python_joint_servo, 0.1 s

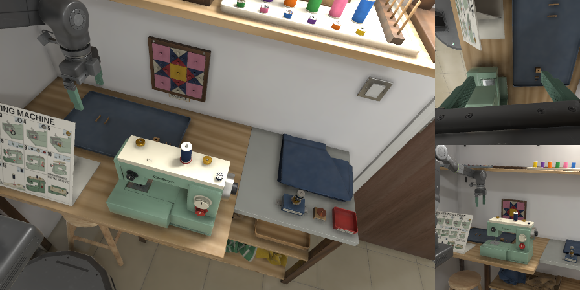R joints 12 24 82 0 75 76, 496 -157 347, -2 0 -100, 100 5 -2, 110. Torso joints 525. Base. Camera -24 -602 892, 64 6 -77, 24 -96 12
arm.servo_j([0.205, 0.417, 1.433, -0.002, 1.306, 1.319])
arm.gripper.move(0.110)
torso.move(0.525)
base.move(0.000, 0.000, 0.000)

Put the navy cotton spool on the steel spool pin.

arm.servo_j([0.212, 0.392, 1.488, -0.002, 1.277, 1.312])
base.move(0.000, 0.000, -0.001)
